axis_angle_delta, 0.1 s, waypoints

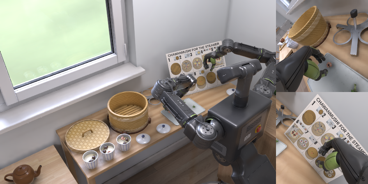R 462 -329 192, -1 1 -100, 100 -1 -1, 21, tips 16 29 125, 23 65 125, 6 65 125, -10 40 66, -22 39 59. L 467 5 47, 1 0 -100, -50 -87 -1, 28, tips 15 -26 124, 24 -68 126, 6 -68 126, -10 -41 66, -22 -39 59. Base. Camera -560 1037 1263, 64 -49 -60, -64 -77 -5

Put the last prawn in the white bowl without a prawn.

right position: 0.1 0.1 0.0; gripper: 2.2; thumb: 0.0 0.0 0.0; index: 0.0 0.0 0.0; middle: 0.0 0.0 0.0; ring: 0.0 0.0 0.0; little: 0.0 0.0 0.0
left position: -0.1 0.0 0.1; gripper: 2.8; thumb: 0.0 0.0 0.0; index: 0.0 0.0 0.0; middle: 0.0 0.0 0.0; ring: 0.0 0.0 -0.1; little: 0.0 0.0 0.0
base: 0.0 0.0 0.0
